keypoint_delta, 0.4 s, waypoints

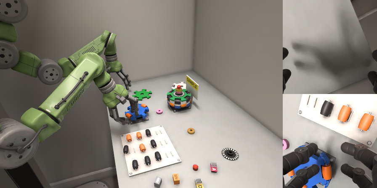R -94 446 586, 35 93 9, -74 34 -57, 33, tips 18 -25 147, 18 24 147, -18 24 147, -18 -25 147. L -186 466 900, 0 100 -1, -96 0 27, 123, tips 18 70 147, 18 -69 147, -18 -69 147, -18 69 147. Base. Camera 513, -5 51 86, 99 10 0

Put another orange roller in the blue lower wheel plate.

R575503401424527507412499535t500500500i500500500m500500500r500500500 L500500500505500499496500501t500500500i500500500m500500500r500500500 B500500500
